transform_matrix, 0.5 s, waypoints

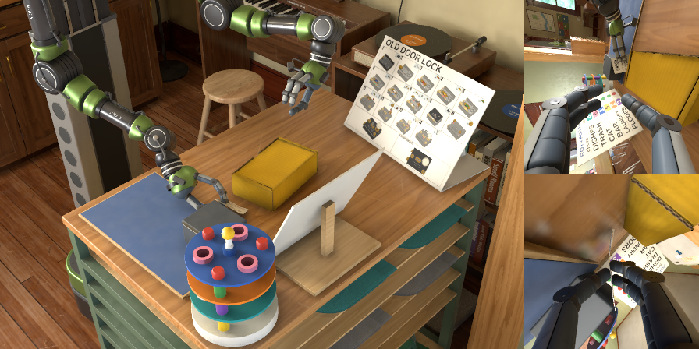R 607 -141 48, 93 24 -28, 2 72 70, 0, tips 0 -9 145, 12 5 146, -12 5 147. L 629 134 214, 5 -92 -39, -2 39 -92, 27, tips 0 22 146, 12 -21 146, -12 -22 147. Base. Camera 1597 -1097 1160, -53 60 -60, 77 64 -4
right matrix: -0.368 0.020 0.929 0.607 0.654 0.716 0.244 -0.141 -0.661 0.698 -0.277 0.048; gripper: 0.000; thumb: 0.000 -0.009 0.145; index: 0.012 0.005 0.146; middle: -0.012 0.005 0.147
left matrix: -0.999 -0.023 0.049 0.629 -0.054 0.390 -0.919 0.134 0.002 -0.920 -0.391 0.214; gripper: 0.027; thumb: 0.000 0.022 0.146; index: 0.012 -0.021 0.146; middle: -0.012 -0.022 0.147
base: 0.000 0.000 0.000

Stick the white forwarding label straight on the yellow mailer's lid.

right matrix: -0.328 0.040 0.944 0.603 0.763 0.600 0.240 -0.136 -0.556 0.799 -0.228 0.088; thumb: 0.000 -0.001 0.141; index: 0.012 0.000 0.144; middle: -0.012 -0.001 0.144
left matrix: -0.999 -0.023 0.049 0.629 -0.054 0.390 -0.919 0.135 0.002 -0.921 -0.391 0.214
